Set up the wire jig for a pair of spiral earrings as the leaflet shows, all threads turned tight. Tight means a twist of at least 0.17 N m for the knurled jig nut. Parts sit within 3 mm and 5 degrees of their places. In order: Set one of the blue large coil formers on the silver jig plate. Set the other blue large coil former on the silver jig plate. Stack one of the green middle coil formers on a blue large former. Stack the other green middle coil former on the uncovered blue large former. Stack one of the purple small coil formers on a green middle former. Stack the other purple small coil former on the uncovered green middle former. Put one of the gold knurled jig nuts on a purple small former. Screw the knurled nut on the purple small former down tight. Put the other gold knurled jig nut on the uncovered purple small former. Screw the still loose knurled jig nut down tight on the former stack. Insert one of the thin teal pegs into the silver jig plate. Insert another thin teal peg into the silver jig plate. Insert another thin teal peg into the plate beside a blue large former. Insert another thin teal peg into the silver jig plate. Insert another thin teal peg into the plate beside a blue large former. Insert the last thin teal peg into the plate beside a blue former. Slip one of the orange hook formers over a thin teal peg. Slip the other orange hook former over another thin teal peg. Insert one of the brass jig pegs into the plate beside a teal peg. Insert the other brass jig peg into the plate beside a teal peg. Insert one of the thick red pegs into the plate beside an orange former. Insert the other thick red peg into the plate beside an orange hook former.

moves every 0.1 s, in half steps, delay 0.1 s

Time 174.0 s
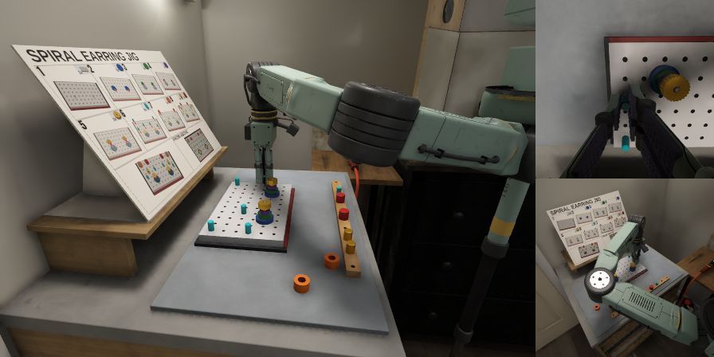C523 R498575427500600500485500401009e534523345

R500508500
R500504500
R500502500
hold
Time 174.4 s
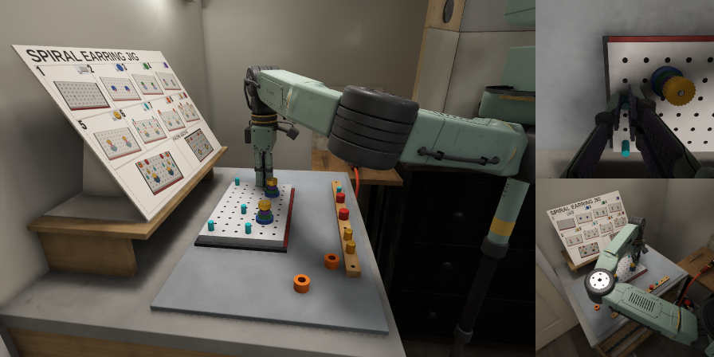C523 R498576427500600500485500401009e534524344

hold
R500500500500500500512
hold
hold
hold
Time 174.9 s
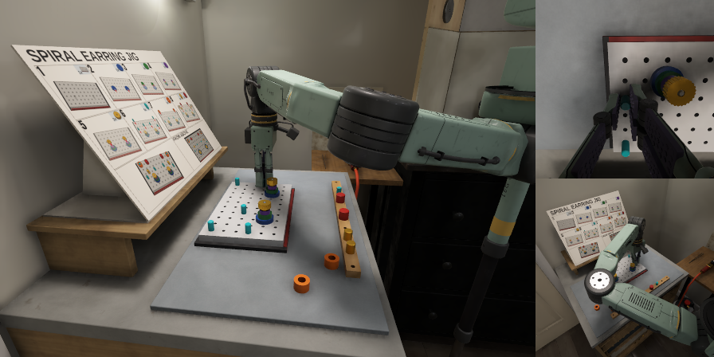C523 R498576427500600500485500401019e534524344

hold
hold
R500496500
R500486500
R507470499500500500497
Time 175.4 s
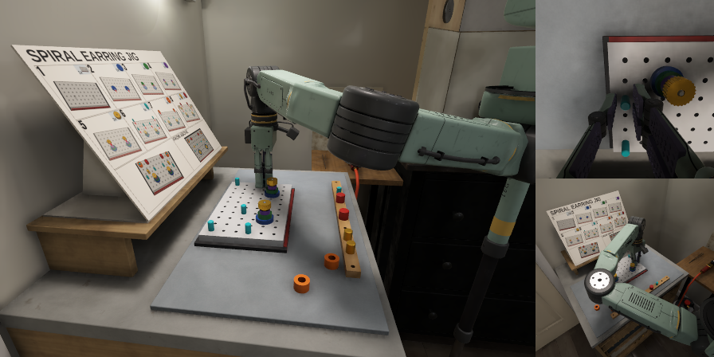C523 R498576427500600500485500401021e534524344

R523452496
R549448490
R578460484
R600478479
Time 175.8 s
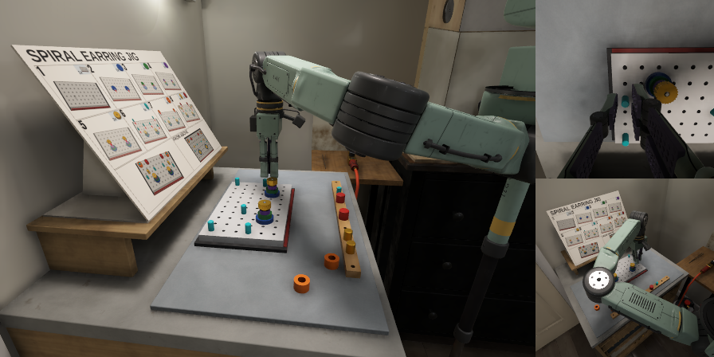C523 R504567426500600500485500401018e536519343

R607492478499498498500
R605504479e529486460
R605514479
R594518481
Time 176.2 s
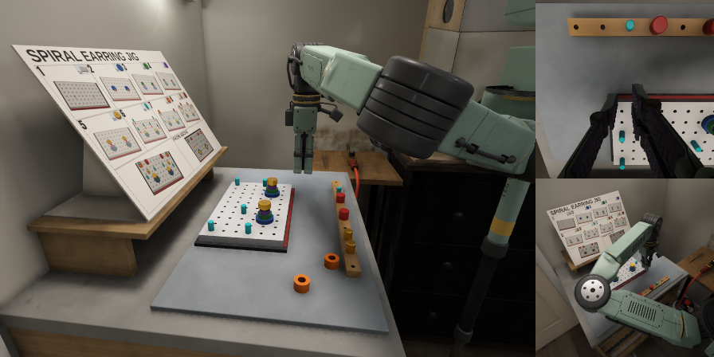C523 R525565422499600500486500401018e543516334

R580522483
R561522488
R540522492
R522516495
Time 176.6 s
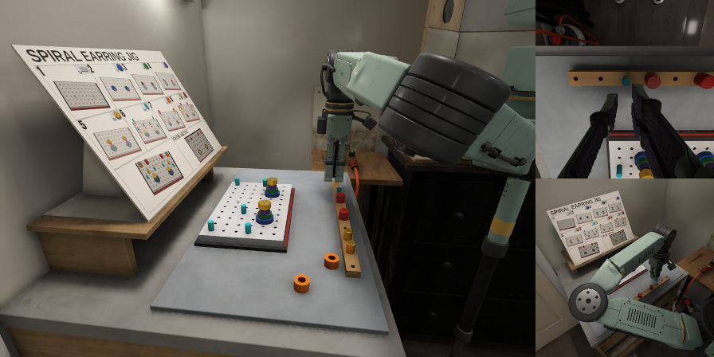C523 R542569418499600500486500401018e547516328

R509508498
hold
hold
hold
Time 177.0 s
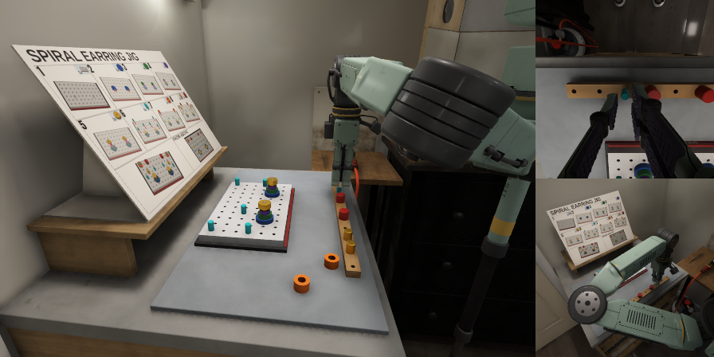C523 R545571417500600500486500401018e547517327

R498522501
R500540500
R500538500
R500522500
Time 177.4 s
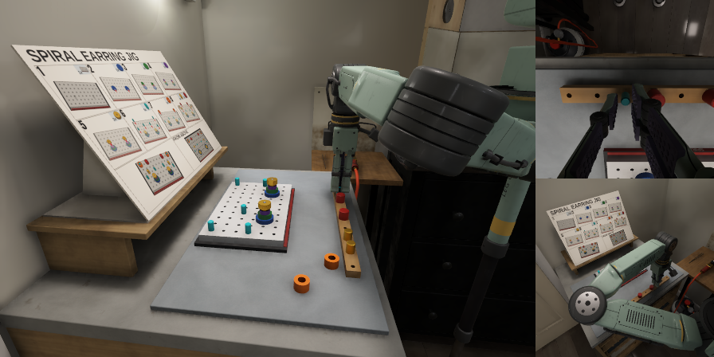C523 R545577417500600500486500401018e546519327

hold
hold
hold
R500500500500500500482
hold
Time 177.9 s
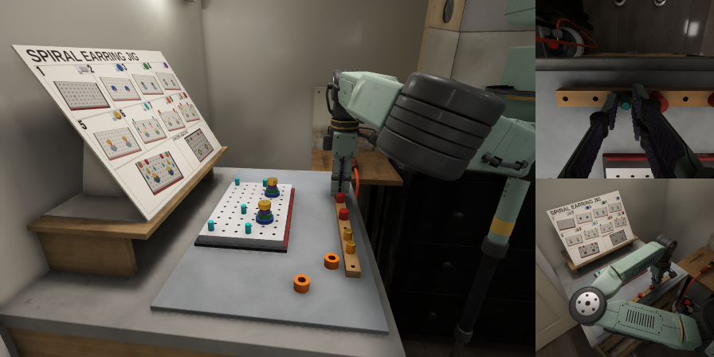C523 R545578418500600500486500401018e546520327

hold
hold
hold
hold
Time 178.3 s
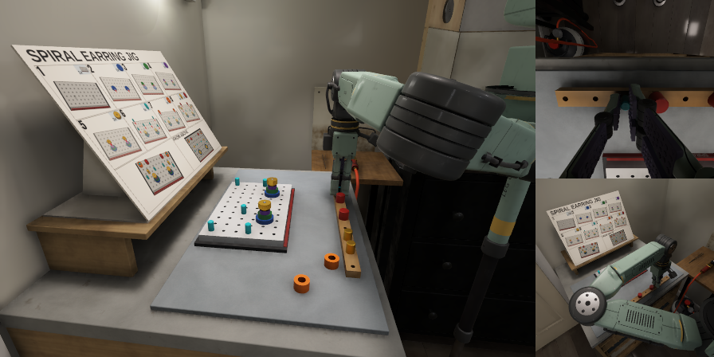C523 R545578418500600500486500401009e546520327

hold
hold
hold
hold
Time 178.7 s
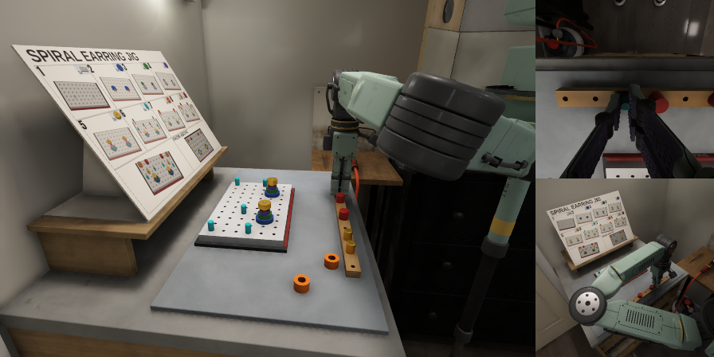C523 R545578418500600500486500401009e546520327

R500476500
R496452498
R473434496
R447430493
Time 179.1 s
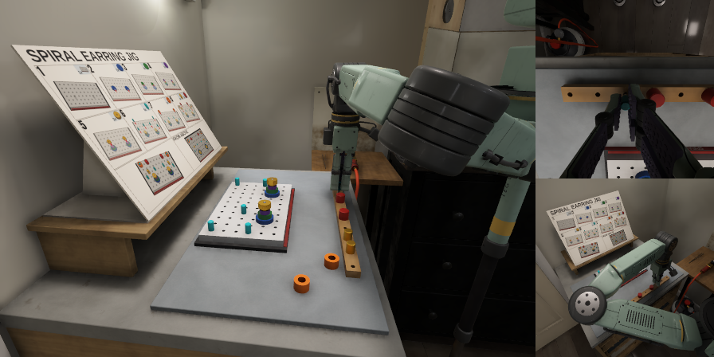C523 R544571417500600500486500401008e547517327

R422444488
R402458486
R392476484
R389486483e489500515
